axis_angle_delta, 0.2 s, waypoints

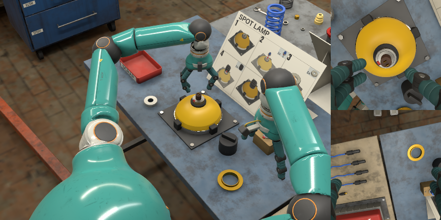R 439 -21 320, 0 0 -100, 0 100 0, 126, tips 0 -75 146, 12 74 147, -12 74 147. L 497 423 167, 1 -1 -100, 90 -44 1, 56, tips 0 37 145, 12 -36 147, -12 -36 147. Base. Camera -66 -562 1193, 28 65 -71, 90 -43 -3

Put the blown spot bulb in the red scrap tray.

right position: 0.0 0.0 0.0
left position: 0.1 0.1 -0.5; rotation: -0.21 -0.25 0.95 0.1; gripper: 3.8; thumb: 0.0 -1.2 0.0; index: 0.0 1.2 0.0; middle: 0.0 1.2 0.0
base: 0.0 0.0 0.0
